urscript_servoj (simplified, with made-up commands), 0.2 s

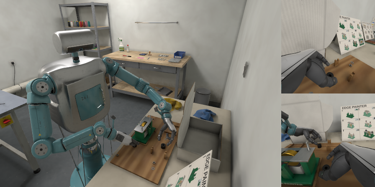R joints 26 24 -50 111 12 -52 83, 466 9 52, 9 70 -71, 99 -13 0, 29, tips 15 16 124, 15 77 126, 7 43 74. L joints 58 30 -61 64 92 -35 16, 617 100 59, -9 -70 -71, -99 13 0, 28, tips 15 -17 124, 15 -77 125, 6 -44 74. Torso joints 344. Base. Camera 907 -539 721, -52 73 -45, 82 57 -2
right: servoj([0.4610, 0.4160, -0.8680, 1.9368, 0.2014, -0.9158, 1.4549])
right: rq_move(178)
right: set_thumb([0.015, 0.016, 0.124])
right: set_index([0.015, 0.077, 0.126])
right: set_middle([0.007, 0.043, 0.074])
left: servoj([1.0063, 0.5201, -1.0573, 1.1242, 1.5990, -0.6027, 0.2872])
left: rq_move(180)
left: set_thumb([0.015, -0.017, 0.124])
left: set_index([0.015, -0.077, 0.125])
left: set_middle([0.006, -0.044, 0.074])
set_torso([0.344])
set_base([0.000, 0.000, 0.0000])

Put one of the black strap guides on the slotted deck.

right: servoj([0.4387, 0.4090, -0.8724, 1.8917, 0.1809, -0.8625, 1.4492])
right: set_thumb([0.015, 0.016, 0.125])
right: set_index([0.015, 0.077, 0.125])
left: rq_move(178)
left: set_thumb([0.016, -0.016, 0.124])
